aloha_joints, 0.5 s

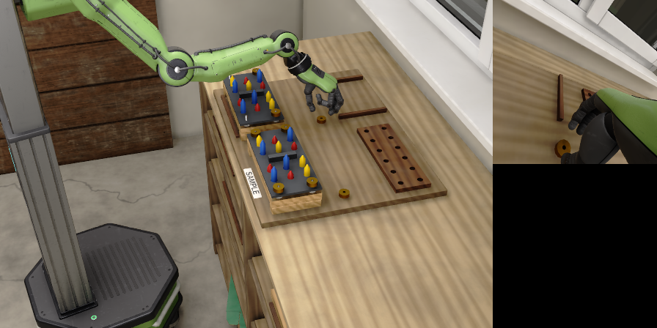R joints 31 22 66 -67 32, 629 -404 64, 0 0 -100, 78 -62 0, 35, tips 15 22 124, 24 72 126, 7 72 125, -10 40 66. Torso joints 854. Base. Camera -204 -1736 1060, 33 73 -60, 90 -43 -4
[0.547, 0.385, 1.155, -1.172, 0.562, 0.37, 0.015, 0.022, 0.124, 0.024, 0.072, 0.126, 0.007, 0.072, 0.125, -0.010, 0.040, 0.066, 0.854, 0.000, 0.000, 0.000]

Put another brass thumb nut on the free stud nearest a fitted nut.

[0.540, 0.380, 1.122, -1.129, 0.557, 0.37, 0.015, 0.022, 0.124, 0.024, 0.072, 0.125, 0.007, 0.072, 0.125, -0.010, 0.040, 0.066, 0.854, 0.000, 0.000, 0.000]
